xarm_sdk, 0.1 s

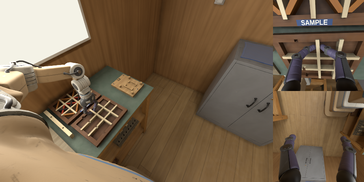R 263 -375 343, 0 0 -100, 0 100 0, 126, tips 0 -74 146, 0 74 147. L 287 493 27, -6 -3 -100, 100 -4 -6, 10, tips 0 12 146, 0 -14 146. Base. Head 31 49. Camera 81 41 691, 56 34 -75, 52 -85 0
right.set_servo_cartesian([263.5, -374.6, 343.3, 179.9, -0.1, 180.0])
right.set_gripper_position(850)
right.move_thumb(0.0, -74.4, 146.1)
right.move_index(0.0, 73.6, 146.7)
left.set_servo_cartesian([287.2, 492.8, 26.6, -176.4, 1.7, 87.7])
left.set_gripper_position(67)
left.move_thumb(0.0, 12.2, 145.7)
left.move_index(0.0, -14.4, 146.5)
base.move(0.0, 0.0, 0.0)
head.move(31.4, 48.8)

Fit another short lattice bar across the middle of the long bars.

right.set_servo_cartesian([263.4, -374.4, 343.5, 179.9, 0.0, 180.0])
left.set_servo_cartesian([286.6, 492.4, 26.0, -176.4, 1.7, 87.7])
left.set_gripper_position(103)
left.move_thumb(0.0, 16.1, 145.7)
left.move_index(0.0, -16.4, 146.6)
base.move(0.2, 0.0, 0.0)
